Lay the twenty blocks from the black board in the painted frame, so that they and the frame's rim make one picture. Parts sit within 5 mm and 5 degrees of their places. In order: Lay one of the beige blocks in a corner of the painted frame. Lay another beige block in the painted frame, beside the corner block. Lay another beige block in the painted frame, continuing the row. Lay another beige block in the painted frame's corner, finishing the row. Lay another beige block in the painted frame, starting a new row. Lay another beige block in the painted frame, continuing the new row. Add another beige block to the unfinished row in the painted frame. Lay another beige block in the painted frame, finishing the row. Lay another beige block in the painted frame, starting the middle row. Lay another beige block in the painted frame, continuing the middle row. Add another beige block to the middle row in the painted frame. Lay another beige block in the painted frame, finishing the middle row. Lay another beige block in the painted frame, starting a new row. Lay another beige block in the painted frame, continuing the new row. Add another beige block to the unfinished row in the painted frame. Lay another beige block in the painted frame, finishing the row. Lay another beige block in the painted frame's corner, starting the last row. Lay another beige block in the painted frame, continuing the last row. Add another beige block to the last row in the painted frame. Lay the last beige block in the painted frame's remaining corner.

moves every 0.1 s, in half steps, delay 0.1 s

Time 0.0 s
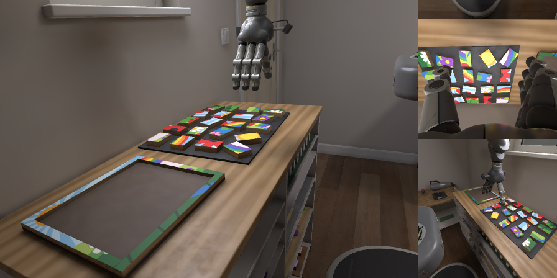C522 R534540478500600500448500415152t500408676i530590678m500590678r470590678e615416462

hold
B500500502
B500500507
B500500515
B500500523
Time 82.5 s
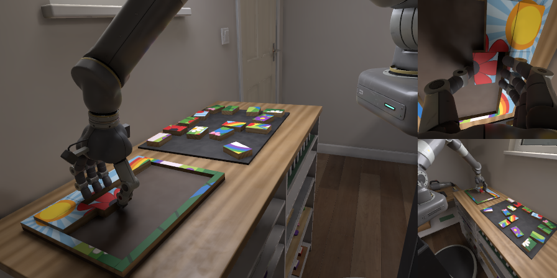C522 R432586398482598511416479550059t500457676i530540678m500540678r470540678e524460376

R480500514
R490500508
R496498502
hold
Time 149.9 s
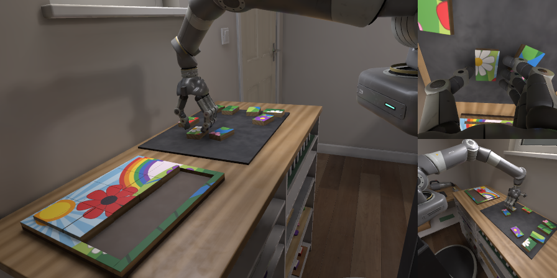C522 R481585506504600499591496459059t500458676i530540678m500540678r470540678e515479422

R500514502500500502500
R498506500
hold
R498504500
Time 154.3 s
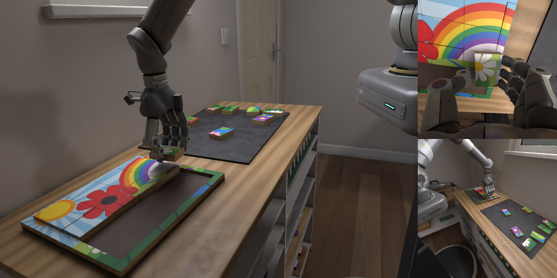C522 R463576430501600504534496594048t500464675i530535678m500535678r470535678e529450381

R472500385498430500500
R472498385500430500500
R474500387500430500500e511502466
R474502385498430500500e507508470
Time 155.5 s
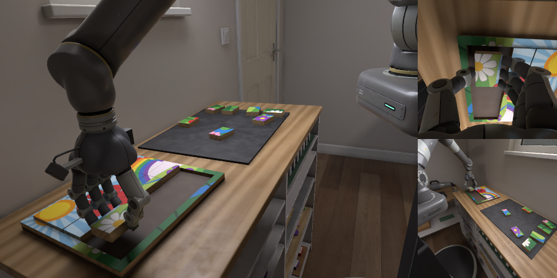C522 R448580367498600502415497552048t500464675i530535678m500535678r470535678e531454366

R500502502
hold
R502500500
hold
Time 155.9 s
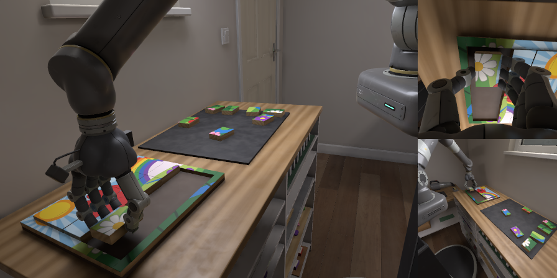C522 R448581366497600501414497551048t500464675i530535678m500535678r470535678e531455366

hold
R500506500502500500500
R500514500
R500526500
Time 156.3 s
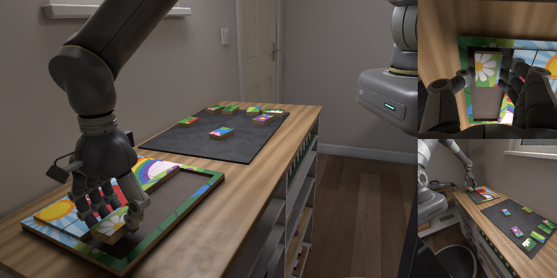C522 R448582366497600502414497551048t500464675i530535678m500535678r470535678e531455366

R500534500
R498528498
R496518494
R498506494
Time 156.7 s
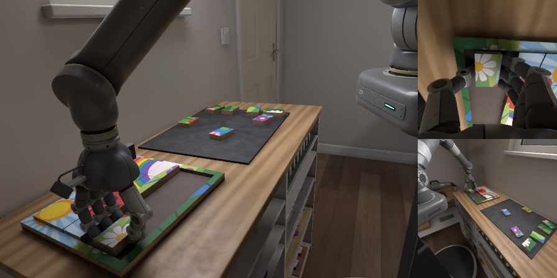C522 R448588366497600502414497551048t500464675i530535678m500535678r470535678e528459365

R500502498
hold
hold
R500500500502500502500t500518496i500490498m500490498r500490498
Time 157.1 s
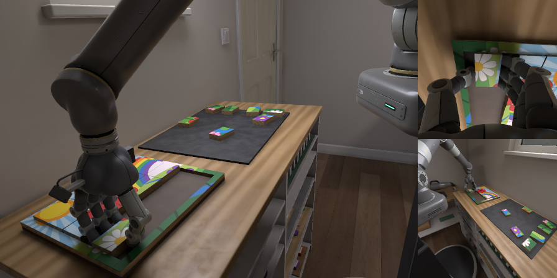C522 R448589365497600502414496551048t500464675i530535678m500535678r470535678e528460365

R500500500502500504500t500506499i500497499m500497499r500497499
R502496498504500506500t500499500i500501500m500501500r500501500
R502492498506500510500t500498500i500502500m500502500r500502500
R504488498510500516500t500497500i500503500m500503500r500503500
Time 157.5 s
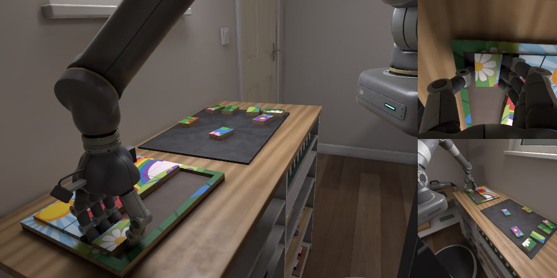C522 R448588365494600504414493551050t500463676i530536678m500536678r470536678e529458363

R506486496514500520500t500497500i500503500m500503500r500503500
R502490498510500516500t500497500
R494494502
R484498512502500502500t500497500
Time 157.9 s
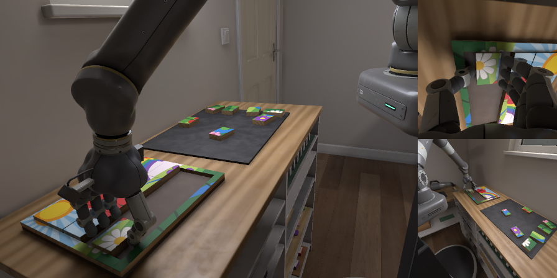C522 R448586365482598511416479550055t500461675i530539678m500539678r470539678e536454357

R476500516
R472500517
R472500517
R480500514
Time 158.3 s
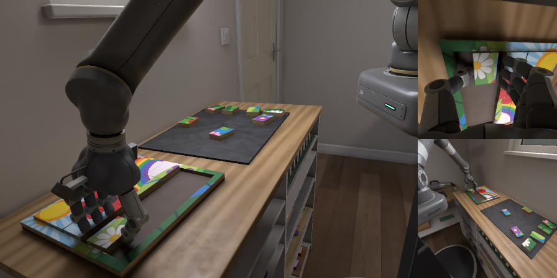C522 R443586368481597512416478550058t500458675i530540678m500540678r470540678e533456358

R490500506
hold
hold
hold
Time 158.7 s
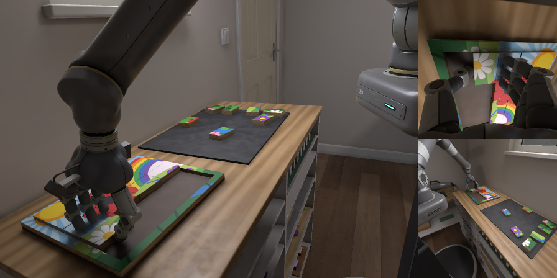C522 R440586369481597512416478550058t500458675i530540678m500540678r470540678e532458360

R500494502
R500484502
R500466500
R504448500
R520436502
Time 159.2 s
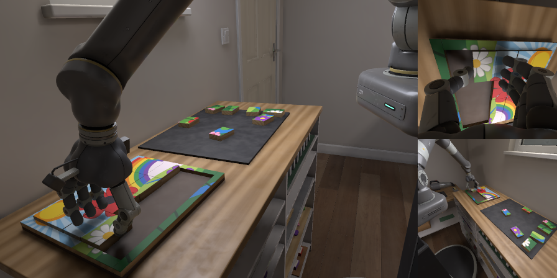C522 R440582370481597512416477550058t500458675i530540678m500540678r470540678e533456360

R540432507
R568446511
R592466516
R596484516
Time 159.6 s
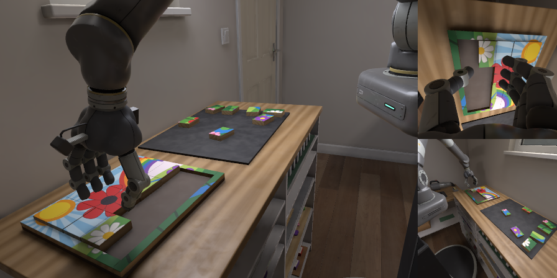C522 R449568371480597511416477550058t500458675i530540678m500540678r470540678e543443361

R586496514
R558502509
R528502505
R510500502
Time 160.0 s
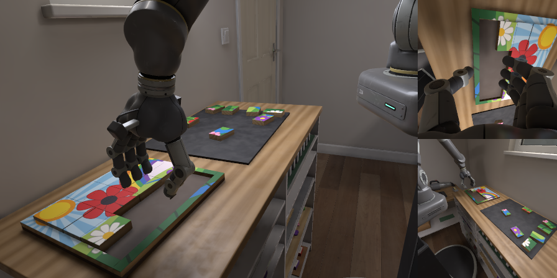C522 R467566374480597511416477550058t500458675i530540678m500540678r470540678e553432363

hold
R500500500
hold
hold
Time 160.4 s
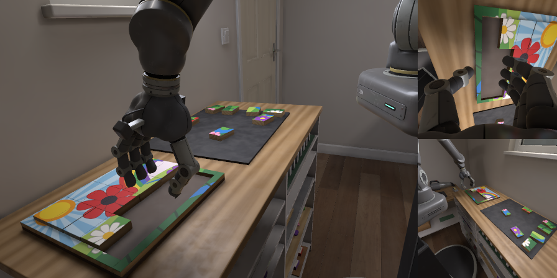C522 R468566374481597512416477550058t500458675i530540678m500540678r470540678e554432363

hold
B496500501
B484500503
B469500506
B456500508
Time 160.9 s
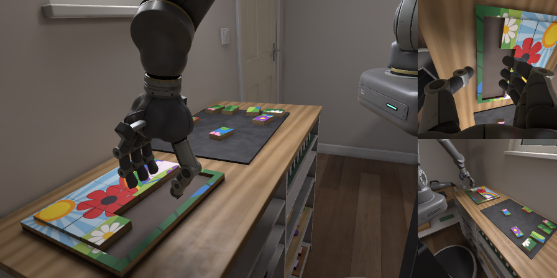C522 R470567373481598512416478550058t500458675i530540678m500540678r470540678e557432363

B449500510
B449499510
B457500509
B469500504
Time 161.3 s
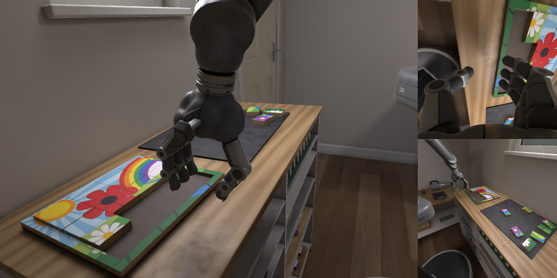C522 R493566367480597511415478547058t500458675i530540678m500540678r470540678e579432359

B484500502
B496500498
B501500490
B501500480
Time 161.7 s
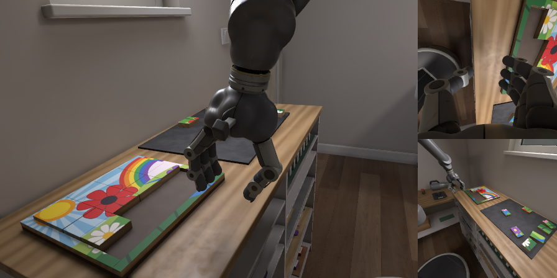C522 R502566366480597511415477547058t500458675i530540678m500540678r470540678e588432358

R502498504 B500500470
B500500462
R500500502500502500500 B500500454
B500500447
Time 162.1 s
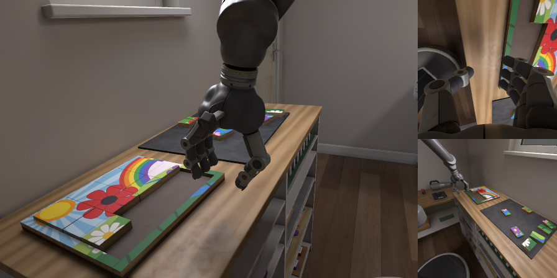C522 R500566379481597513419477554058t500458675i530540678m500540678r470540678e585432364

R500500502 B500500440
B500500434
B500500430
B500500426
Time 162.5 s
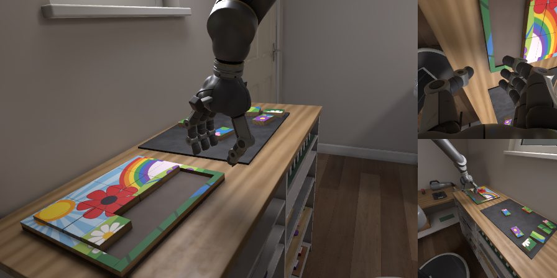C522 R499566408484597516430477568058t500458675i530540678m500540678r470540678e580432377

B500500423
R501500502 B500500421
B500500421
B500500421
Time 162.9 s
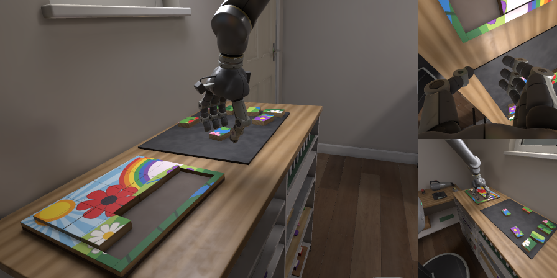C522 R506567444488597519448477583058t500458675i530540678m500540678r470540678e577432395

B500500423
B500500425
B500500429
B500500433
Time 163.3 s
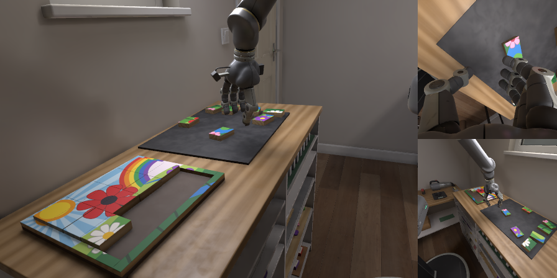C522 R521567478493597521470478593058t500458675i530540678m500540678r470540678e579432414

B500500439
B500500446
R499500499 B500500453
B500500461
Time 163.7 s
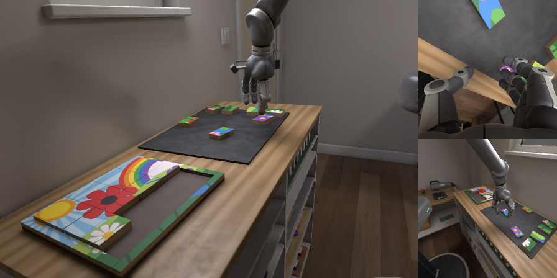C522 R539567502497597522488478597058t500458675i530540678m500540678r470540678e584432428

B500500469
B500500478
R499498497 B500500487
R498498496 B502500496
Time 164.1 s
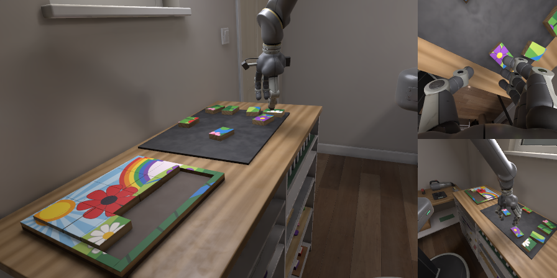C522 R550567513500597522498478597058t500458675i530540678m500540678r470540678e587432434

B512500503
B527500507
R498504506 B541500510
B549501512
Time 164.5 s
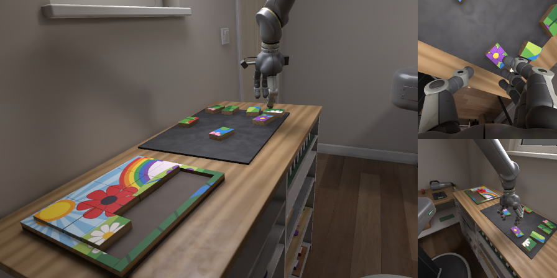C522 R548566516499597523498477597058t500458675i530540678m500540678r470540678e585432439

B551501514
B546501511
B535500507
B520500504
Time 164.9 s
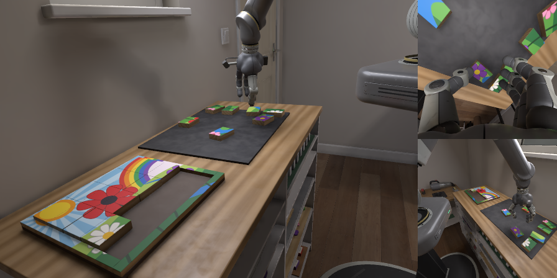C522 R534567530499597523494477597058t500458675i530540678m500540678r470540678e573432455

hold
hold
hold
hold
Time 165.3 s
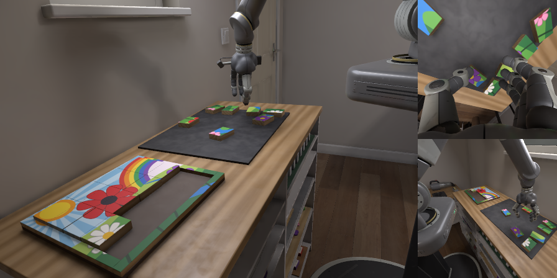C522 R529566535499597522493477597058t500458675i530540678m500540678r470540678e570432459

hold
hold
R497500500500504500500t500496500i500504500m500504500r500504500
R490502503500510500500t500492500i500508500m500508500r500508500
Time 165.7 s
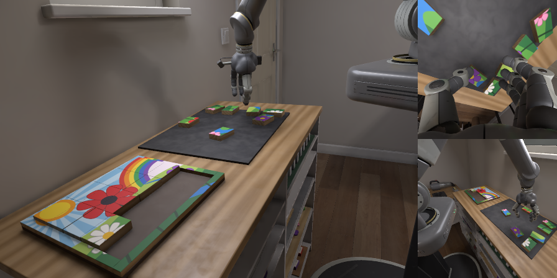C522 R529566535499597523493477597058t500458675i530540678m500540678r470540678e570432459

R476504502497524500500
R460506503496540499500
R446508505494554501500
R438510506493562502500
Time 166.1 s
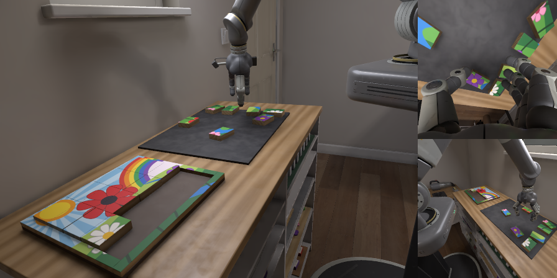C522 R524567536503598520511479597072t500451675i530547678m500547678r470547678e564437458

R437510508495566504500
R437510508495566504500
R437508508495566504500
R437508511496566505500
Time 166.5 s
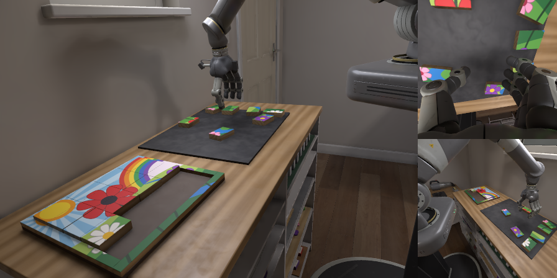C522 R510569537509599513557484580074t500450675i530547678m500547678r470547678e552451458

R437510508497568508500
R438512506497568508500
R437510508498566506500
R438510509500566507500
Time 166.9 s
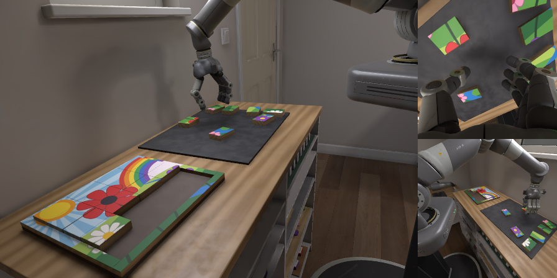C522 R496571539510599504591489540074t500450675i530547678m500547678r470547678e545466462

R440512508500566510500
R440514508500566510500
R440518508501564508500
R442522507502562507500
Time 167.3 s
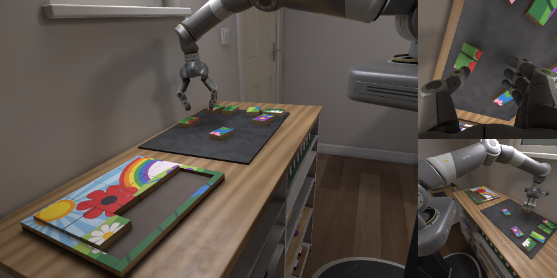C522 R482574540506600500599494490074t500450675i530547678m500547678r470547678e542481469

R454522505502550507500
R466520505501536506500
R482516504502520504500
R493512502500506503500
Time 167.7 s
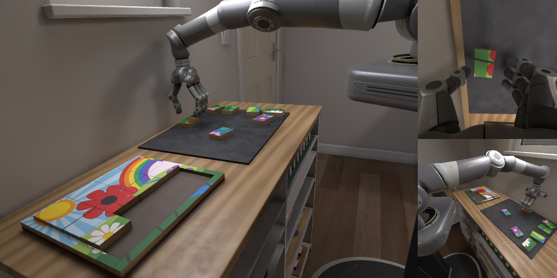C522 R472579541502600499588497453074t500450675i530547678m500547678r470547678e542493476

R497506500
R502504501
hold
hold
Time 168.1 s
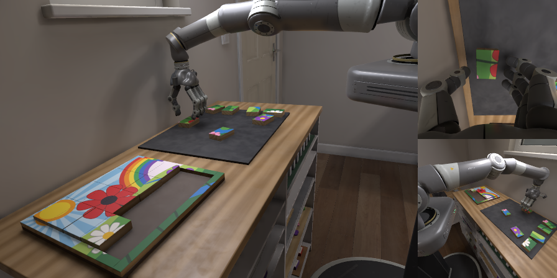C522 R471581541501600499587498451074t500450675i530547678m500547678r470547678e542495476

R500504500t500504500i500496500m500496500r500496500
R500514503t500505500i500495500m500495500r500495500
R500528503t500505500i500495500m500495500r500495500
R502536501t500505500i500495500m500495500r500495500
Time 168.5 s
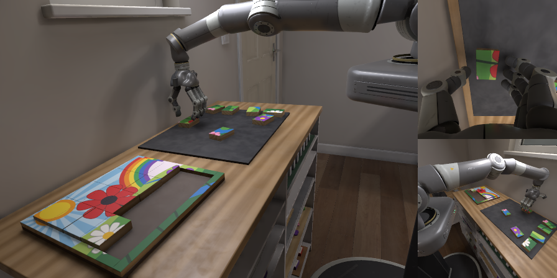C522 R471582541501600499587498451069t500452676i530545678m500545678r470545678e542496476

R500530500t500505500i500495500m500495500r500495500
R500518500t500505500i500495500m500495500r500495500
R500506500t500505500i500495500m500495500r500495500
Rt500505500i500495500m500495500r500495500
